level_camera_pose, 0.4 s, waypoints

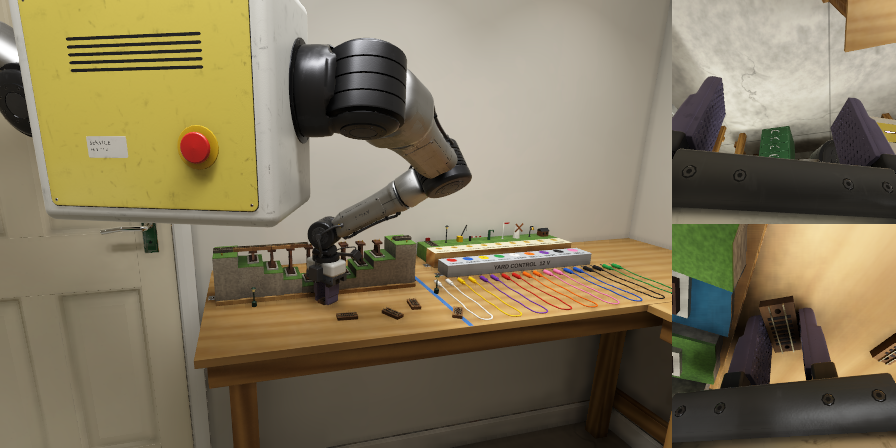R -26 430 971, 0 100 0, 74 0 -67, 27. L -555 -158 906, 0 100 0, 99 0 -16, 94. Base. Camera 444, 0 24 97, 100 0 0
R493608493500600500574500433027 L361461477500600500599500484094 B500500500

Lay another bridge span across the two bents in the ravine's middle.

R493606493500600500573500431000
